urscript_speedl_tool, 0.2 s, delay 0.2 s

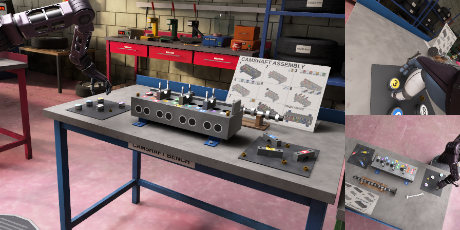R -323 387 1494, -2 100 5, 95 0 32, 50, tips 13 8 105, 20 70 106, 5 71 105, -8 33 55, -18 32 50. Base. Camera 445, 2 31 95, 100 -5 0

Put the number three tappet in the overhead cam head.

speedl(in_tool([-0.002, 0.000, -0.001, -0.02, -0.01, 0.00]), a=5)
rq_move(95)
set_thumb([0.000, 0.000, 0.000])
set_index([0.000, 0.000, 0.000])
set_middle([0.000, 0.000, 0.000])
set_ring([0.000, 0.000, 0.000])
set_little([0.000, 0.000, 0.000])
set_base([0.000, 0.000, 0.00])
